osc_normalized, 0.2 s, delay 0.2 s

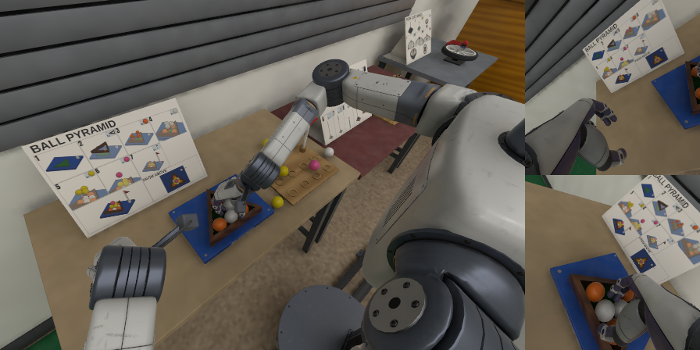R 487 60 61, -10 -3 -99, 94 31 -10, 48, tips 16 14 124, 24 77 126, 6 77 126, -10 43 56, -22 42 51. L 470 340 193, 0 0 -100, -100 0 0, 50, tips 15 -14 124, 23 -79 125, 6 -79 125, -10 -40 66, -21 -39 60. Base. Camera 189 355 691, 37 -56 -74, -80 -60 6

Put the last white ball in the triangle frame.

[-0.109, -0.246, 0.044, 0.013, -0.015, 0.063, 0.03, -0.003, 0.006, 0.000, 0.000, 0.000, 0.000, 0.000, 0.000, 0.000, 0.000, -0.001, 0.011, 0.000, -0.003, 0.009, 0.000, 0.000, 0.000, 0.000, 0.000, 0.000, -0.04, 0.000, 0.000, 0.000, 0.000, 0.000, 0.000, 0.000, 0.000, 0.000, 0.000, 0.000, 0.000, 0.000, 0.000, 0.000, 0.000, 0.000, 0.000]
